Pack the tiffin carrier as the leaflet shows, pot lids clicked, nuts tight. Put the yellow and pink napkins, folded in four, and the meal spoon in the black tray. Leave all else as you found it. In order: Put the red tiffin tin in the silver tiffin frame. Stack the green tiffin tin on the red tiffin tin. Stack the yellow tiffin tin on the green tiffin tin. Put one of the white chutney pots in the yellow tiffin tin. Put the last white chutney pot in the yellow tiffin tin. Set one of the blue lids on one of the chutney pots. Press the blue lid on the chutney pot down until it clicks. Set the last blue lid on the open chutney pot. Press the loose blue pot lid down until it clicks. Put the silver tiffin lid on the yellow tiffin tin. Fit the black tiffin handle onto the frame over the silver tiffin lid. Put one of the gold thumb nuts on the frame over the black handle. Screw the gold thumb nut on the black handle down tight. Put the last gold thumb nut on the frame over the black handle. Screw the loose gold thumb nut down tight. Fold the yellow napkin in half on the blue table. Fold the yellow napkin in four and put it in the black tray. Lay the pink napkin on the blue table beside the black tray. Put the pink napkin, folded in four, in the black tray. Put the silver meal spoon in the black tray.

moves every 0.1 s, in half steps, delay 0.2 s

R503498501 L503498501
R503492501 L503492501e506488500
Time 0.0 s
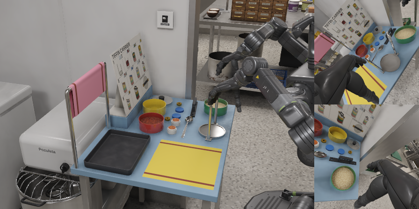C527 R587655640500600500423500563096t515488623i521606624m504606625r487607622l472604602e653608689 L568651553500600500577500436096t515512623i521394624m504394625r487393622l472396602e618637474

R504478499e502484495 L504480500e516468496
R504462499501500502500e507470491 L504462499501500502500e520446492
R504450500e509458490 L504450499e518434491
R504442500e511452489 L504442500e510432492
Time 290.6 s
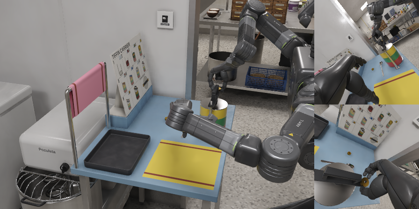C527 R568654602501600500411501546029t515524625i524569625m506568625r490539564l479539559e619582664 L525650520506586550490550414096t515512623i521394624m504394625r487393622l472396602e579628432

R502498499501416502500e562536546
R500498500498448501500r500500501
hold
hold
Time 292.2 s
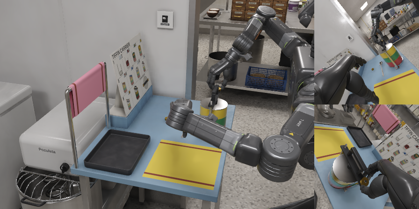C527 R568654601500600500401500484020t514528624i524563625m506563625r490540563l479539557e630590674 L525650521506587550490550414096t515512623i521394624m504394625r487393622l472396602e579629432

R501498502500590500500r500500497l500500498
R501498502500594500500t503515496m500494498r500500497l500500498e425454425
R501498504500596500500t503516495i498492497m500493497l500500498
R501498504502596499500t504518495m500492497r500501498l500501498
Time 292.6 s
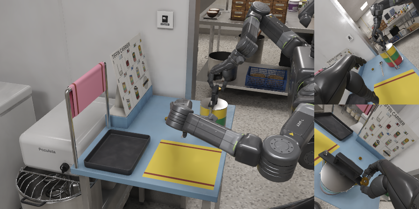C527 R568654601500600499409500543020t514528625i524563625m506562625r491540559l479540554e617582663 L525651520506587550490550414096t515512623i521394624m504394625r487393622l472396602e579628432

R503498503502594499500l500501498
R503498503500580500500e457488442
R503498503500562500500m499493497r499501499l500501499
R503498503500536500500
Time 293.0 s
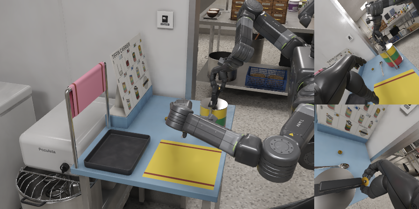C527 R568654602500600500454500589019t515528625i524563625m507562625r491541558l479541552e605578648 L525651520506586550490550414096t515512623i521394624m504394625r487393622l472396602e579629432

hold
Ri499491498r500501499
hold
hold
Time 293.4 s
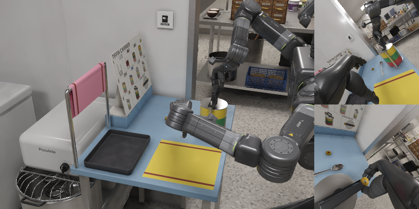C527 R568654602500600500468500595019t516528625i524563625m506561625r490542556l478542551e603578646 L525651520506586550490550414096t515512623i521394624m504394625r487393622l472396602e579629432

R501498502t501509498i499496499m500497499
Rt499500500i499500500m500501500
Rt500499500i500501500
Rt500499500i500502500m500502500
Rt500499500i500502500m500502500
Rt500498500i500503500m500503500
Rt500497500i500503500m500503500
hold
Rt500500499m500503500r500499502l500500502
Rr500498506l500499503
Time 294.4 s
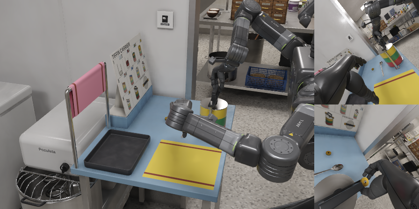C527 R568654602500600500468500595029t515523625i524568626m506566625r490542556l478542551e603578646 L525651520506586550490550414096t515512623i521394624m504394625r487393622l472396602e579629432

R503498501500480500500t500502500i500501500r500500505l501497504
R503498501500442500500t500501500r500500503l501498505
R503498501500410500500r500500502l500500503
R503498501498394501500r500500502l500500503e566516579
R503498501498386501500r500500502
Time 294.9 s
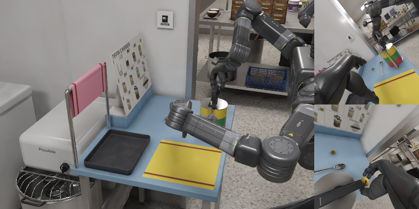C527 R568654602500600500444500583029t515524624i524569626m506568625r490541562l479539556e608579653 L525651520506586550490550414096t515512623i521394624m504394625r487393622l472396602e579629432

R503498501500384500500r500500502
R502500499500392500500r500500502l500500501e585546578
R500498500498404501500r500500502
R500498500499432503500
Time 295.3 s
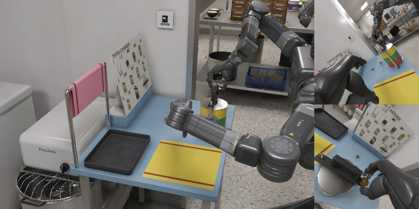C527 R568654602501600500401501517029t515525624i524569626m506568625r490541564l478539559e625587670 L525650521506586550490550414096t515512623i521394624m504394625r487393622l472396602e579629432

R500498500499466503500
hold
hold
Rt500505500i500494500m500496500
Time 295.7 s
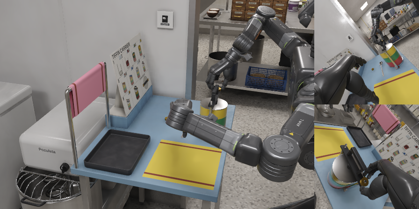C527 R568654601499600500403499476029t515525624i524569626m506568625r490541566l478539559e631591675 L525650521506586550490550414096t515512623i521394624m504394625r487393622l472396602e579629432

hold
Rt500499500i500494500m500496500
Rt500499500i500494500m500496501
Ri500499500m500496501
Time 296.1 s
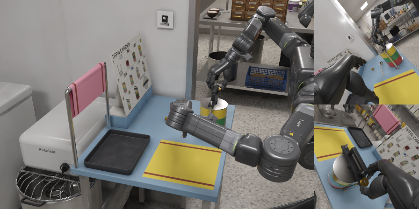C527 R568654601499600500403499476023t515526625i524564626m506565625r490541566l478539559e631591675 L525650521506586550490550414096t515512623i521394624m504394625r487393622l472396602e579629432

Rm500495500
Rm500494499
Rt501506499i499495499m500498499
Rt501512498i499492498m500496498r500500498l501500499
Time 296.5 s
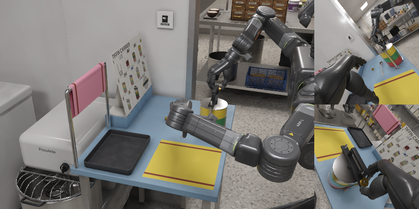C527 R567654601499600500403499476021t515525625i524562626m506561626r490541566l478539559e631591675 L525651520506586550490550414096t515512623i521394624m504394625r487393622l472396602e579629432

Rt501517496i499490497m500493496r500500497l501500497
R503500503500514500500t501514497i499492498m500494497
R503500503499540498500r500500497
R503498501499566498500r500500497l501501498e453466463
R503500501500584500500t503514496i498491497m500493497l501501498
R503500503500592500500t503516496i498490497m500492497r500500497l500501498
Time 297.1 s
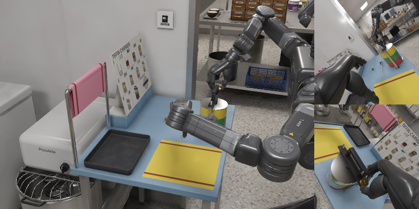C527 R568654601500600500400500495019t514527624i525561626m506561625r490541562l479539556e626588671 L525650521506587550490550414096t515512623i521394624m504394625r487393622l472396602e579628432

R503498503502596499500t504517495i498490496m500491496l500500498e424460423
R503498503502596499500r500501497l500500498
R503498503502596499500l500500498
R504498500500588500500l500501498e448486435
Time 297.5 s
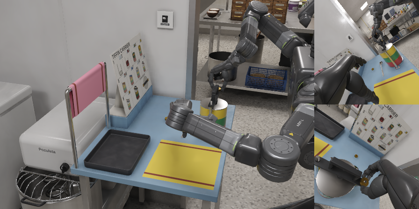C527 R568654602500600500418500557019t514527624i525561626m507561625r490541559l479540553e612580657 L525651521506587550490550414096t515512623i521394624m504394625r487393622l472396602e579629432

R504498500500572500500r499501498
R503498501500550500500
R503498501
R503498501500506500500t503512497i498492498m499494498r500501499l500501499
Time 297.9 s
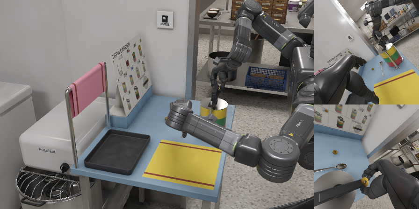C527 R568654602500600500463500593019t514527624i525561626m507561625r490542557l479541551e603579646 L525651521506586550490550414096t515512623i521394624m504394625r487393622l472396602e579629432

hold
hold
Rt501506499i499496499m500497499
Rt499500500i500500499m501500500r500499500l500499501
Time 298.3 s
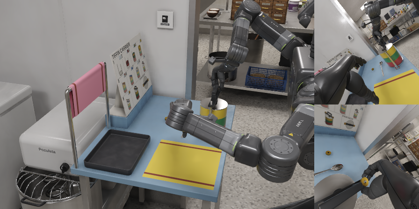C527 R568654602500600500468500595019t515527624i524561626m506561625r490543556l478542550e603579646 L525651521506586550490550414096t515512623i521394624m504394625r487393622l472396602e579629432

Rt500499500i500501500m501501500
Rt500499500i500501500m500502500
Rt500498500i500502500m500502500
Rt500497500i500502500m500503500
Rt500496500i500504500m500504500
Rt500499500i500504500m500504500r500500501l501500501
Rt500502500i500504500m500504500r500499504l501499504
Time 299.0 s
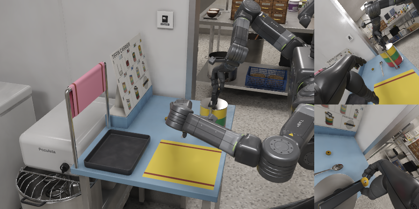C527 R568654602500600500468500595027t514523625i525565626m507565626r490542556l478541551e603579646 L525651520506586550490550414096t515512623i521394624m504394625r487393622l472396602e579629432

Rr500501505l501499503
R503498501500480500500i499501500r500499506l501498505
R501498502500442500500r500499503l500499504
R503498501500408500500r500500502l500499504e548506561
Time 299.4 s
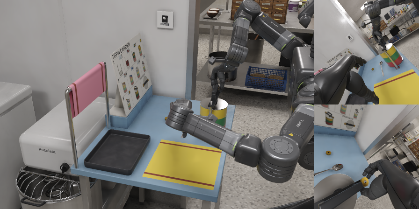C527 R568654602500600500467500594030t515524625i525569626m507569626r490542560l478540554e603579647 L525651520506586550490550414096t515512623i521394624m504394625r487393622l472396602e579629432

R503498501498394501500t500501500r500500502l500500502
R503498501498388501500l501500502e580528586
R502498499500386500500r500500502
R502498499501392502500r500500502
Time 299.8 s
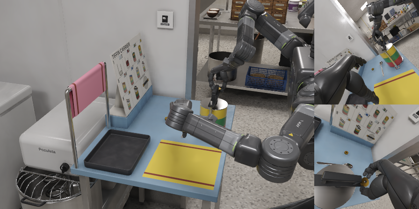C527 R568654602501600500416501554030t515524625i524569626m507569626r490541564l478539559e616582662 L525650521506586550490550414096t515512623i521394624m504394625r487393622l472396602e579629432

R502498499499404503500
R501498502498432501500e552530537
R501498502498468501500
hold
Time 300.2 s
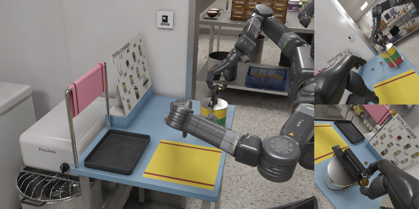C527 R568654601500600501401500484029t515525625i524569626m507569626r490541566l479539560e630591674 L525650521506586550490550414096t515512623i521394624m504394625r487393622l472396602e579629432

hold
Rt500506500i500493500m499494500
Rt500503500
Rt501500500i500493500m500494500
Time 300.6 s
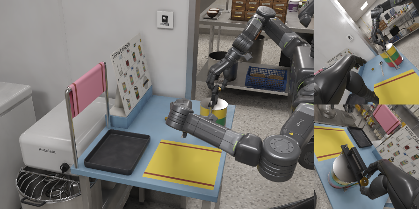C527 R568654601500600500403500477029t514525625i524569626m507569626r490541566l479539560e631591675 L525651520506586550490550414096t515512623i521394624m504394625r487393622l472396602e579628432

Ri500493499m500494499
Ri500498499m500494499
Rt501507499i499496499m500498499
Rt501515497i499494498m500497498r500500498l500500498
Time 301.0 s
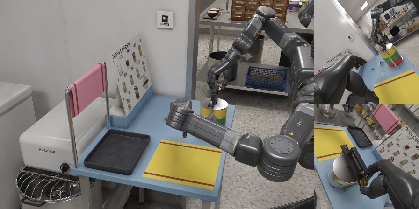C527 R568654601500600500403500477022t515525625i524562626m506562626r490541566l479539560e631591675 L525651521506586550490550414096t515512623i521394624m504394625r487393622l472396602e579628432

Rt501519495i499491497m500495497r500500497
R503498501500514500500t501515496i499493498m500495498l501500497
R501498502500540500500t502513497i498492498r500500497
R500498500500564500500r500500497l501501497
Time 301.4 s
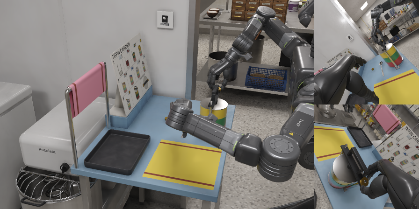C527 R568654601500600500402500478019t514527624i524562626m507562625r490541564l479539558e631591675 L525650521506586550490550414096t515512623i521394624m504394625r487393622l472396602e579628432

R501498502500582500500e437456445
R501498502500592500500t503514496m499494497r500500497l500500498
R501498502500596500500t503516496i499491497m499493497l500500498
R503498501500596500500t503514496m499494498r500501497l500500498
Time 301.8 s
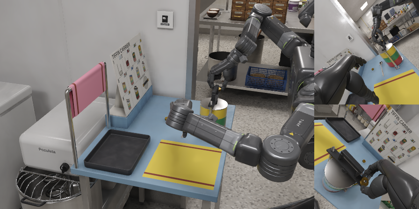C527 R568654602500600500403500526020t514527625i524562626m507562625r490541561l479540555e619583665 L525651521506587550490550414096t515512623i521394624m504394625r487393622l472396602e579628432

R503498503500596500500t503516496m500494498l500501498e437476424
R503498503500588500500t504518495i498490497m500493497r499501498l500501498
R503498503500574500500t504519495r499501498
R503498501500550500500l500501499
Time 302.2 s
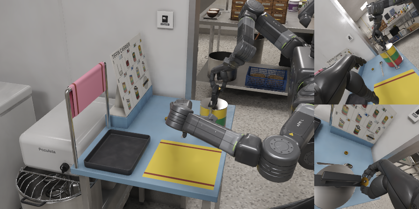C527 R568654602500600500442500581019t514527625i524562626m506562625r491541558l479540552e606579650 L525651520506587550490550414096t515512623i521394624m504394625r487393622l472396602e579629432

Rt503513496i499492497m500496498r500501499
Rr500501499
R501498502500500500500m500495498
R501498502
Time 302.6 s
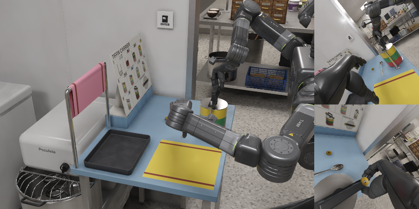C527 R568654602500600500468500595019t514527624i524562626m506562625r490542556l478541551e603579646 L525651521506586550490550414096t515512623i521394624m504394625r487393622l472396602e579629432

Rt502511498i499494499m500497499
Rt501504500i499498500m500499500
Rt500499500i500501500m500501500
Rt500499500m500501500
Rt500498499i500502499m500502499
Rt500498500i500503500m500503500
Rt501497500i500504500m500504500
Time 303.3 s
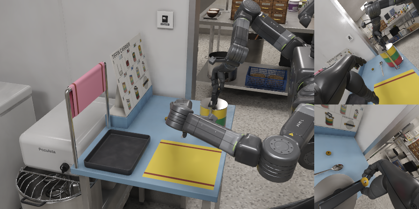C527 R568654602500600500468500595024t514524624i525563626m506563625r490543556l478541551e603579646 L525651520506586550490550414096t515512623i521394624m504394625r487393622l472396602e579629432

Ri500504500m500504500r500499501l500500501
Rt501501500i500504500m500503500r500499504l500500503
Rr500499503l500499503
Ri499501500r500499506l501498505
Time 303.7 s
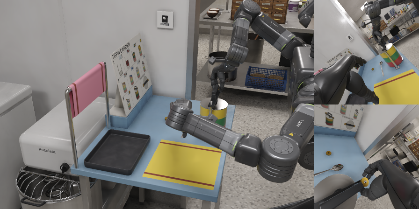C527 R568654602500600500468500595031t515522624i524568626m506568625r490542557l478541552e603579646 L525651520506586550490550414096t515512623i521394624m504394625r487393622l472396602e579629432

R503500501500492500500t500501500l501498504
R503500501500480500500t500501500r500500504l500500503
R503500501500456500500r500500502l500500502
R503498501500434500500r500500502l500500502
